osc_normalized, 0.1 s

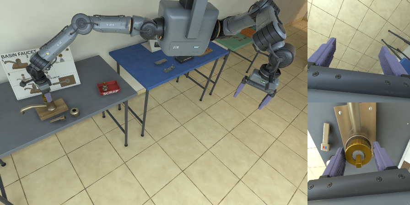R 114 -855 125, 0 0 -100, -85 -52 0, 60. L 601 81 494, 0 -9 -100, -68 -73 6, 94. Base. Camera 1046 -470 993, -67 22 -71, 20 97 11

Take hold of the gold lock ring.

[0.003, 0.000, 0.003, 0.005, -0.012, 0.328, -0.27, 0.000, 0.000, 0.000, 0.000, 0.000, 0.000, -1.00, 0.000, 0.000, 0.000]
